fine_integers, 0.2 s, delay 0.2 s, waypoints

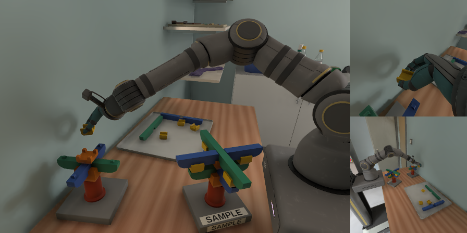R 699 12 195, 61 29 -74, 43 -90 0, 29, tips 13 18 104, 17 59 105, 3 59 105. Base. Camera 298 477 492, 24 -88 -42, -96 -27 2
69932,1209,19495,-27198,-6070,-10575,2862,1323,1752,10432,1719,5860,10537,336,5888,10528,0,0,0

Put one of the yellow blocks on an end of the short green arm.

70510,10204,19995,-28573,-2470,-10986,1441,1324,3552,10032,1688,4661,10239,359,5228,10337,-1,1,1
